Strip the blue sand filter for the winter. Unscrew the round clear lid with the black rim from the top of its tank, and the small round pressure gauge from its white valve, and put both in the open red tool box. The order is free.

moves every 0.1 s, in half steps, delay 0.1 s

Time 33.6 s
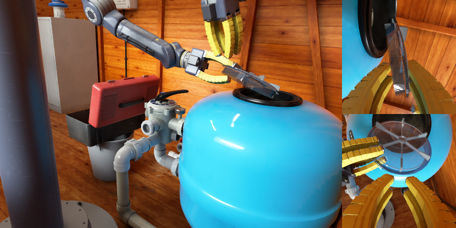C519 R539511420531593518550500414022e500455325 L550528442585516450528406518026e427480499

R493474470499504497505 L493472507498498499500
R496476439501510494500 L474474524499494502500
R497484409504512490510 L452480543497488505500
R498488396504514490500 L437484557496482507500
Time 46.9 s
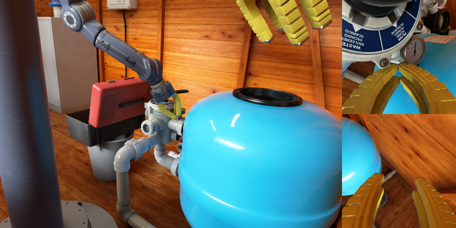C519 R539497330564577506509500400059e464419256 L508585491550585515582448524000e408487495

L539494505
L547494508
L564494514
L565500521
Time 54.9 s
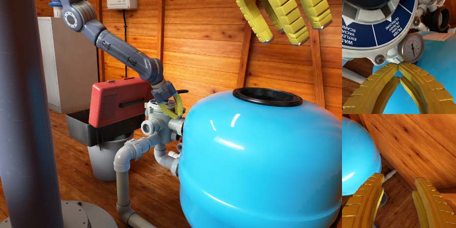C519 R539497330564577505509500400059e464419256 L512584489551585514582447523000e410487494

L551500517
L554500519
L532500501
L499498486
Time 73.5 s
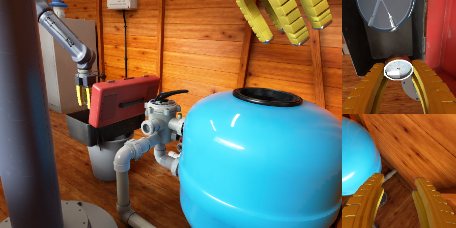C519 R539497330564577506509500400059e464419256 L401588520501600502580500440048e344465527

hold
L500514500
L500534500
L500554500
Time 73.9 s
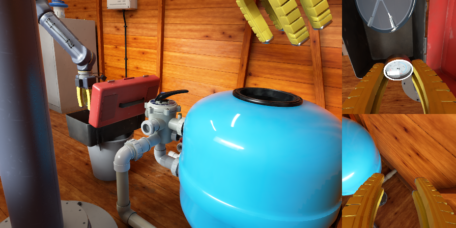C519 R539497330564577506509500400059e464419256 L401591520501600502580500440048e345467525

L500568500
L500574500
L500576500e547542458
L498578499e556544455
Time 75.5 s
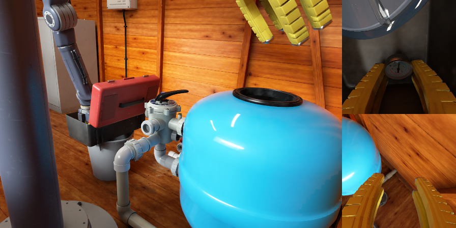C519 R539497330564577506509500400059e464419256 L401630520501600502580500440048e387488500

hold
L498500499500500500500
hold
hold
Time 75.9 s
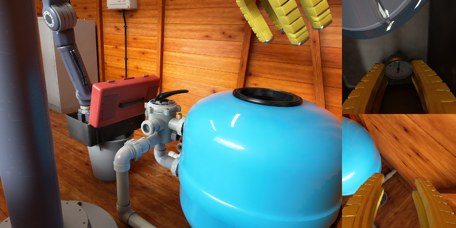C519 R539497330564577506509500400059e464419256 L401630520502600502580500440051e386488500

hold
hold
hold
hold
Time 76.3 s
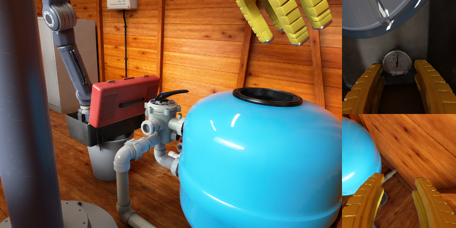C519 R539497330564577506509500400059e464419256 L401630520502600502580500440060e386488500

L506490506
L503480502e458478556
L494466499e442468572
L493454493
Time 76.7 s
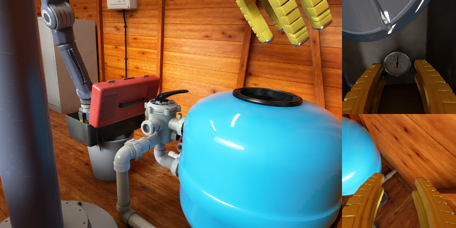C519 R539497330564577506509500400059e464419256 L402627520502600503580500440060e378484509

L498436499
L502422501
L502410501
L502402501
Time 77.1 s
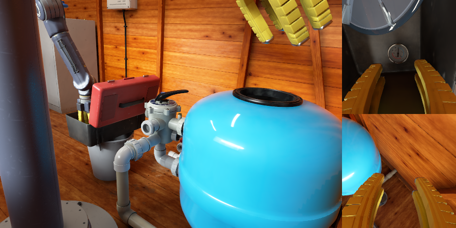C519 R539497330564577506509500400059e464419256 L401613520502600503580500440060e361474523

L502396501e438440558
L502398501e449440553
L502398501e459438552
L501398503e466436552
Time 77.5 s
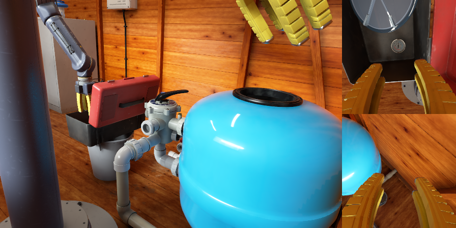C519 R539497330564577506509500400059e464419256 L401590520502600503580500440060e349461535

L501400503e474438550
L502404501e481440547
L503422502e489450538
L502446501e493464526
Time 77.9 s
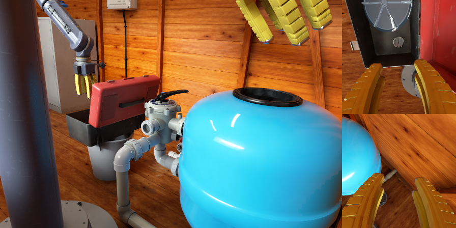C519 R539497330564577506509500400059e464419256 L401568520502600503580500440060e344448545

L502470501
L500488500
hold
hold
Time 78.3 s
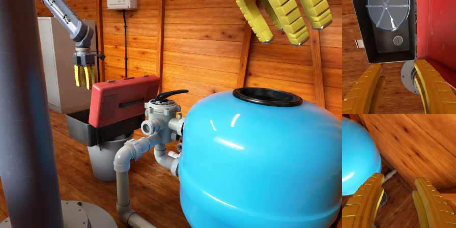C519 R539497330564577506509500400059e464419256 L401563520502600502580500440060e343445547

hold
hold
hold
hold
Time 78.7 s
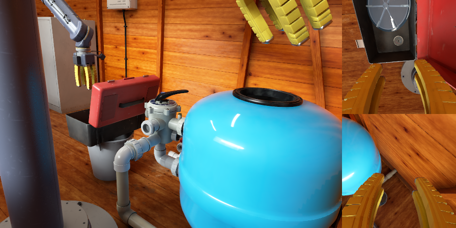C519 R539497330564577506509500400059e464419256 L401563520502600502580500440060e343445547

hold
hold
hold
hold
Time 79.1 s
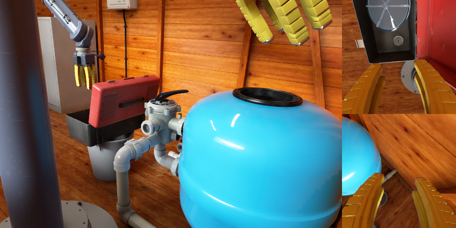C519 R539497330564577506509500400059e464419256 L401563520502600502580500440060e343445547

done
